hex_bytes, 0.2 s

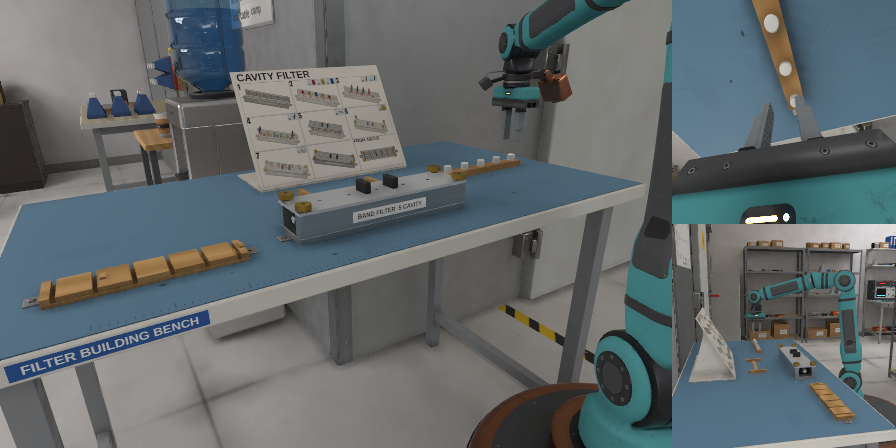R 445 210 1149, 0 100 -1, -40 1 92, 29. Camera 295, -1 36 93, 100 4 0

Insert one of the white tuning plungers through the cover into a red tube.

76485F88A7F6807761BCC
